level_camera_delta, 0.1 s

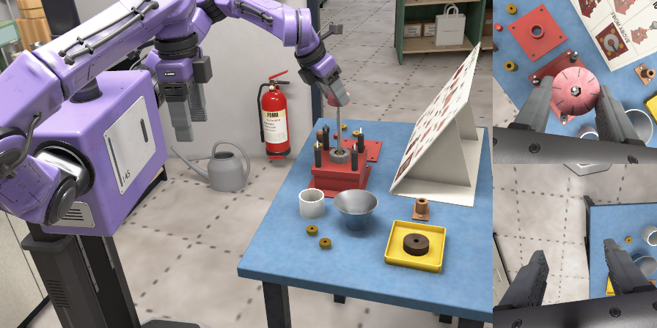R -132 342 750, 0 100 0, 22 0 98, 66. L 166 463 1094, 43 89 18, 41 -1 -91, 50. Base. Camera 710, -6 50 87, 99 11 0

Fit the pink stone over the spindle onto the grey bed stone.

R500500500500500500500 L500506500500500500490 B500500500
